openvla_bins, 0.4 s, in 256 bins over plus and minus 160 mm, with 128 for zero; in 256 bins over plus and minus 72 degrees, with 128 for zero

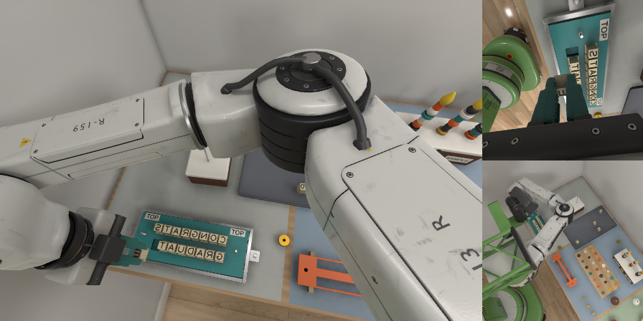R -192 165 405, 25 46 85, 18 -89 43, 15. Base. Head 11 64. Camera 1350, 0 -43 -90

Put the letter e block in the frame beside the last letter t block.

128 132 168 128 128 128 21 128 128 128 128 128
